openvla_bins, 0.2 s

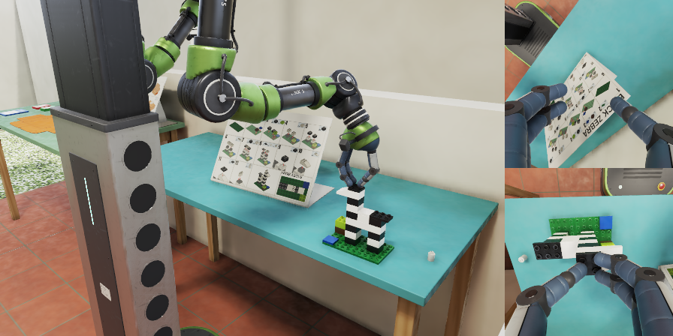R 265 32 1024, 2 93 37, -78 -22 58, 8, tips 0 -11 146, 12 15 147, -12 14 147. L -141 -341 1404, 2 94 35, 9 -35 93, 50, tips 0 34 145, 12 -33 146, -12 -33 146. Base. Camera 581, -2 -94 -35

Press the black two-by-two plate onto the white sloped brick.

128 126 127 128 128 128 67 128 106 132 128 143 130 128 146 131 128 128 128 128 128 128 100 128 128 128 128 128 128 128 128 128 128 128 128
